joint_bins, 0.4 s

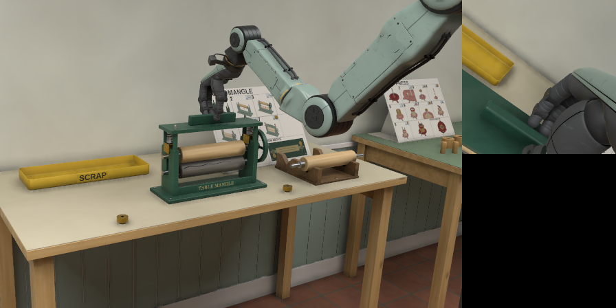R joints 42 37 87 -5 -87 7, 605 -469 239, 0 0 -100, 64 -77 0, 24, tips 20 35 149, 31 78 150, 8 78 150, -13 49 79. Torso joints 662. Base. Camera 363 1103 558, 11 -96 -27, -99 -13 5

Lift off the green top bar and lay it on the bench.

128 126 126 128 131 128 0 128 133 128 128 124 128 128 124 128 128 128 128 128 128 128 128
